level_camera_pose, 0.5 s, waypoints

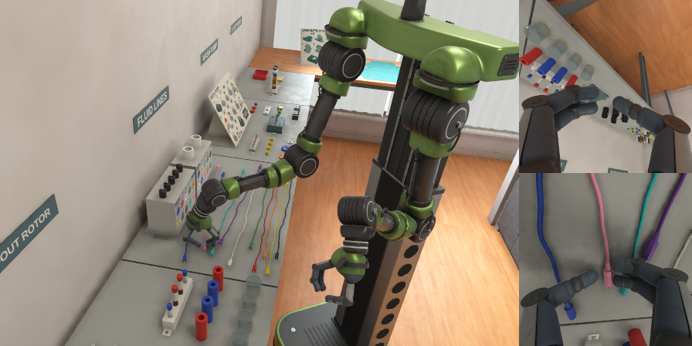R -134 1039 1139, 15 99 -2, 99 -15 6, 17, tips 0 -18 129, 12 16 130, -12 16 130. L 212 807 723, -46 88 -12, 51 15 -84, 17, tips 0 18 129, 12 -16 130, -12 -16 130. Base. Camera 1895, 4 53 85, 100 -7 0
R467760535515599498599485506017t500500500i500500500m500500500 L553702431454588488551515416017t500500500i500500500m500500500 B500500500

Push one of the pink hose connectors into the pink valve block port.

R464761535513599496599487506017i500501500m500501500 L553702431454588488551515416018
